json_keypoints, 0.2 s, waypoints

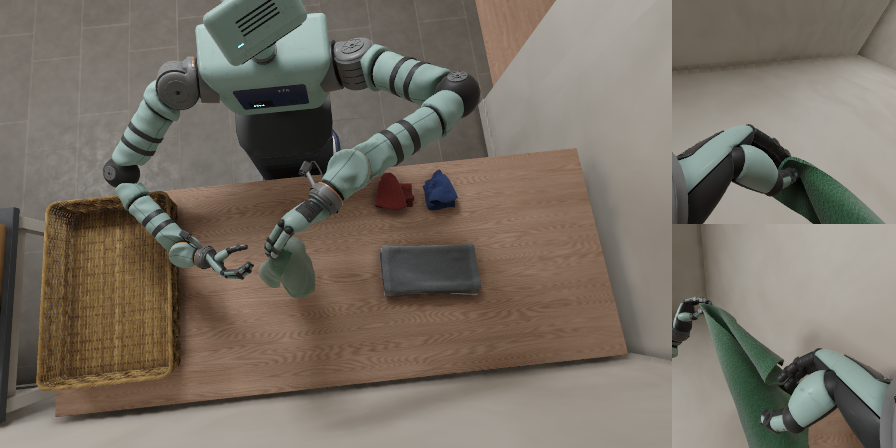R 530 -111 230, -27 95 15, 93 22 29, 39, tips 13 14 105, 18 65 105, 4 66 105. L 566 19 534, 60 -60 -53, -37 38 -85, 0, tips 15 -35 103, 18 -48 105, 3 -47 104. Base. Camera 659 128 1186, -20 1 -98, 10 99 -1
{"right": {"points": [562.4, -225.1, 212.4, 502.6, -117.3, 221.5, 557.8, -104.4, 238.5], "thumb": [13.1, 14.1, 104.6], "index": [17.9, 65.4, 105.1], "middle": [3.6, 66.4, 105.3]}, "left": {"points": [493.9, 91.1, 597.7, 561.8, 22.5, 525.7, 569.3, 15.0, 542.6], "thumb": [14.5, -35.3, 102.7], "index": [18.5, -48.4, 105.0], "middle": [3.5, -46.7, 104.1]}, "base": [0.0, 0.0, 0.000]}

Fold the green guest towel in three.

{"right": {"points": [574.0, -215.3, 198.7, 507.8, -113.0, 220.7, 564.7, -97.3, 234.9], "thumb": [12.6, 12.8, 104.6], "index": [17.9, 65.4, 105.6], "middle": [3.6, 66.1, 105.3]}, "left": {"points": [493.8, 91.0, 597.8, 561.7, 22.4, 525.8, 569.1, 14.9, 542.8], "thumb": [14.9, -48.9, 96.8], "index": [17.3, -37.3, 100.6], "middle": [3.7, -42.8, 102.3]}, "base": [0.0, -0.2, 0.000]}
